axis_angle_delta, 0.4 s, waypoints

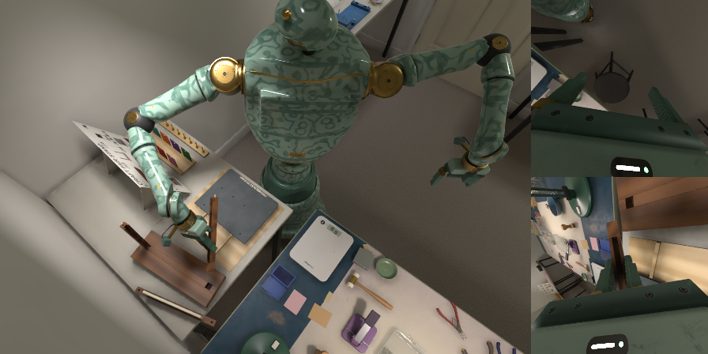R 494 -296 141, 37 49 -79, -32 -73 -60, 19. L 267 526 216, 0 0 -100, 0 100 0, 110. Base. Camera 805 -100 1156, -50 -2 -87, -3 100 0

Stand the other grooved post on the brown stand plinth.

right position: 2.8 -0.1 0.6; rotation: 0.37 0.54 -0.76 25.3; gripper: 0.0
left position: 0.0 0.0 0.0
